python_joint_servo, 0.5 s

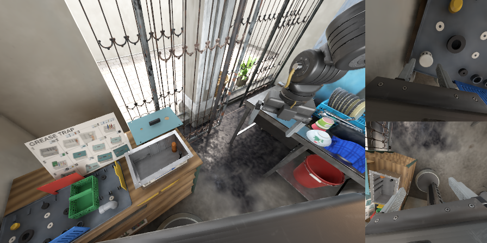R joints 145 54 -126 139 -75 28 -156, 359 -351 461, 0 0 -100, -58 -81 0, 110. L joints 61 92 -133 80 -18 10 -63, 139 727 70, 1 0 -100, 53 -85 0, 53. Torso joints 924. Base. Camera 128 -11 798, 66 -10 -74, -15 -99 0
right.servo_j([2.532, 0.943, -2.207, 2.419, -1.304, 0.486, -2.725])
right.gripper.move(0.110)
left.servo_j([1.064, 1.601, -2.314, 1.401, -0.320, 0.176, -1.096])
left.gripper.move(0.053)
torso.move(0.924)
base.move(0.000, 0.000, 0.000)

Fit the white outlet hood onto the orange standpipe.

right.servo_j([2.531, 0.942, -2.207, 2.418, -1.304, 0.486, -2.725])
left.servo_j([1.006, 1.535, -2.361, 1.355, -0.214, 0.192, -1.033])
